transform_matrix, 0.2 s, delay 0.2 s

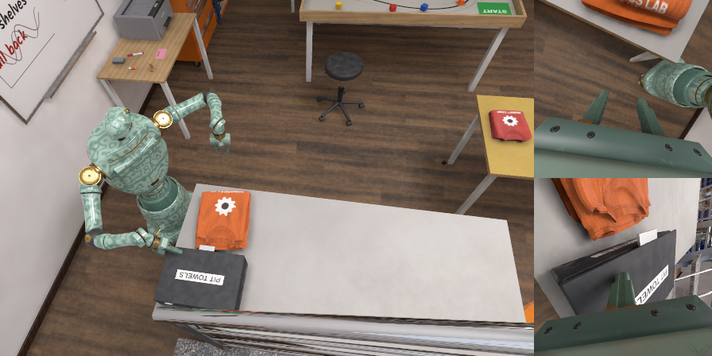R 667 -195 155, 59 39 -71, 59 39 71, 0. L 403 371 176, 5 -15 -99, -76 -64 6, 51. Base. Camera 1500 -251 1766, -41 34 -85, 74 66 -9
right matrix: -0.546 0.592 0.593 0.667 0.838 0.385 0.386 -0.195 0.000 0.708 -0.707 0.155; gripper: 0.000
left matrix: 0.644 -0.763 0.053 0.403 -0.750 -0.644 -0.155 0.371 0.153 0.060 -0.986 0.176; gripper: 0.051
base: 0.000 0.000 0.000

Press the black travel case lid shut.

right matrix: -0.545 0.591 0.595 0.667 0.838 0.388 0.383 -0.196 -0.005 0.708 -0.707 0.140
left matrix: 0.644 -0.763 0.053 0.402 -0.750 -0.643 -0.155 0.371 0.152 0.060 -0.987 0.176
